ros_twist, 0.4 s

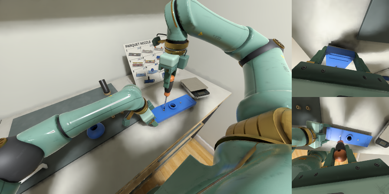R 391 -316 218, 0 -1 -100, 28 -96 1, 31. L 400 -241 26, -7 -43 -90, 99 -15 0, 79. Base. Head -37 44. Camera 189 -49 449, 57 -43 -70, -60 -80 0

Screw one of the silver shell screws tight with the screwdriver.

right_twist: {linear: {x: -0.002, y: 0.002, z: -0.014}, angular: {x: 0.00, y: 0.01, z: 1.13}}
right_gripper: {position: 0.022}
left_twist: {linear: {x: 0.000, y: 0.000, z: 0.000}, angular: {x: 0.00, y: 0.00, z: 0.00}}
left_gripper: {position: 0.069}
cmd_vel: {linear: {x: 0.000, y: 0.000}, angular: {z: 0.000}}
head: {pan: 0.00, tilt: 0.00}
